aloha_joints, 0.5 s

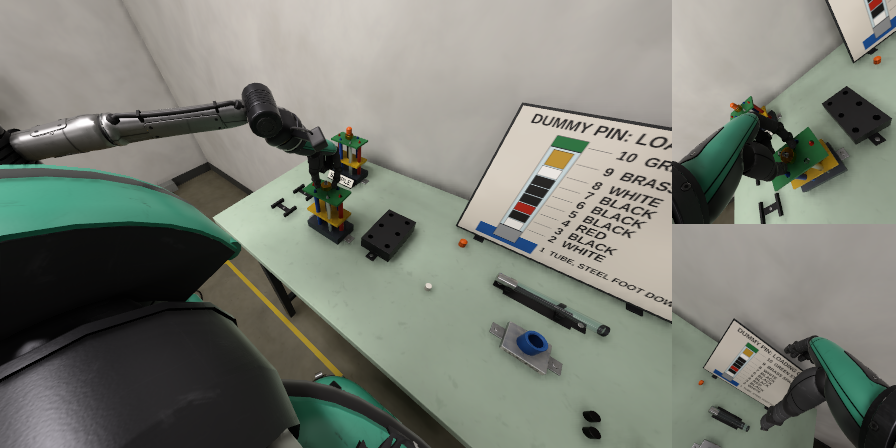R joints 123 25 -78 72 -100 96 -134, 563 -88 1314, 0 0 -100, 100 0 0, 96, tips 15 -12 123, 21 106 124, 4 106 125, -13 107 122, -28 104 102. L joints 70 101 -66 130 74 -54 34, 416 356 1014, 1 -1 -100, -100 5 -1, 4, tips 0 -33 124, 30 -59 125, 7 -45 69, -10 -40 63, -22 -41 56. Torso joints 283. Base. Head 39 43. Camera 100 52 1337, 51 45 -73, 62 -78 -5
[1.218, 1.766, -1.154, 2.265, 1.286, -0.935, 0.587, 0.04, 0.000, -0.033, 0.124, 0.030, -0.059, 0.125, 0.007, -0.045, 0.069, -0.010, -0.040, 0.063, -0.022, -0.041, 0.056, 2.144, 0.432, -1.356, 1.255, -1.752, 1.668, -2.342, 1.00, 0.015, -0.012, 0.123, 0.021, 0.106, 0.124, 0.004, 0.106, 0.125, -0.013, 0.107, 0.122, -0.028, 0.104, 0.102, 0.283, 0.000, 0.000, 0.000, 0.675, 0.755]

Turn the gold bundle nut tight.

[1.218, 1.765, -1.155, 2.264, 1.286, -0.934, 0.586, 0.19, 0.015, -0.024, 0.124, 0.015, -0.070, 0.125, 0.007, -0.045, 0.068, -0.010, -0.040, 0.063, -0.021, -0.041, 0.055, 2.144, 0.431, -1.356, 1.255, -1.752, 1.668, -2.342, 1.00, 0.015, -0.012, 0.123, 0.021, 0.106, 0.124, 0.004, 0.106, 0.125, -0.013, 0.107, 0.122, -0.028, 0.104, 0.102, 0.283, 0.000, 0.000, 0.000, 0.674, 0.755]
